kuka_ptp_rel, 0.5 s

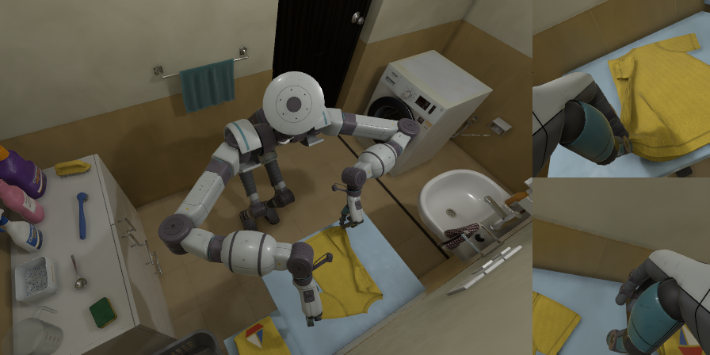R joints 129 56 -80 106 66 -84 74, 807 -258 978, -1 16 -99, 93 -35 -7, 41, tips 21 27 153, 30 88 154, 6 88 155. L joints 122 61 -87 142 53 -77 88, 583 119 867, 0 -19 -98, -100 0 1, 0, tips 24 -48 154, 25 -66 155, 9 -56 79. Torso joints 284. Base. Camera 864 -553 2055, -48 32 -82, 48 88 6

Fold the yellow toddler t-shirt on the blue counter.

R: PTP_REL {A1 -0.04, A2 0.01, A3 -0.02, A4 0.05, A5 -0.03, A6 0.02, A7 0.04}
R: GRIP(40.7)
L: PTP_REL {A1 4.73, A2 -10.60, A3 -2.87, A4 -1.70, A5 1.47, A6 -14.70, A7 -0.16}
L: SET_thumb({thumb_x -1.5, thumb_y 3.8, thumb_z 2.6})
L: SET_index({index_x -1.4, index_y -4.7, index_z 2.7})
